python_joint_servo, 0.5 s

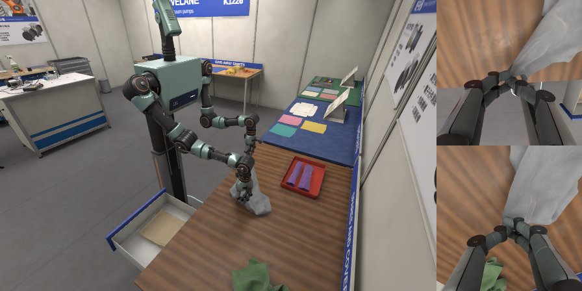R joints 31 -14 56 -11 -87 -52, 570 -109 929, 1 2 -100, 50 86 2, 0, tips 0 0 143, 12 -3 145, -12 -2 146. L joints 6 -7 103 -7 -109 82, 442 206 985, 0 0 -100, -11 -99 0, 0, tips 0 6 144, 12 -6 146, -12 -5 145. Torso joints 911. Base. Camera 857 -748 1716, -47 69 -55, 83 56 -2
right.servo_j([0.535, -0.242, 0.976, -0.193, -1.510, -0.909])
right.gripper.move(0.000)
right.move_thumb(0.000, 0.000, 0.143)
right.move_index(0.012, -0.003, 0.145)
right.move_middle(-0.012, -0.002, 0.146)
left.servo_j([0.098, -0.117, 1.803, -0.123, -1.896, 1.437])
left.gripper.move(0.000)
left.move_thumb(0.000, 0.006, 0.144)
left.move_index(0.012, -0.006, 0.146)
left.move_middle(-0.012, -0.005, 0.145)
torso.move(0.911)
base.move(0.000, 0.000, 0.000)

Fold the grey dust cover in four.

right.servo_j([0.544, -0.238, 0.942, -0.190, -1.485, -0.904])
right.move_thumb(0.000, 0.020, 0.130)
right.move_index(0.012, -0.019, 0.135)
right.move_middle(-0.012, -0.020, 0.134)
left.servo_j([0.092, -0.115, 1.788, -0.120, -1.877, 1.439])
left.move_thumb(0.000, -0.017, 0.130)
left.move_index(0.012, 0.012, 0.136)
left.move_middle(-0.012, 0.010, 0.137)
torso.move(0.934)
